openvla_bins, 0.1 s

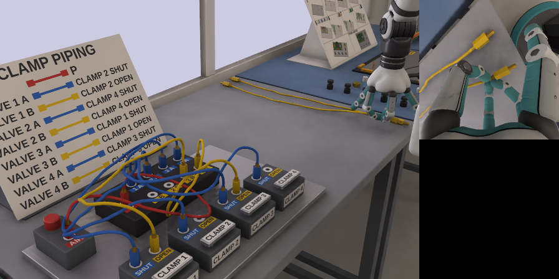R 463 -54 1280, 1 89 45, -64 35 -68, 3, tips 0 -9 133, 92 -30 144, 6 8 133, -6 7 133, -96 -31 143. Base. Camera 558, -1 -89 -45

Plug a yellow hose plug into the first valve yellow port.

128 128 128 128 128 128 0 128 128 128 128 128 128 128 128 128 128 128 128 128 128 128 128 128 128
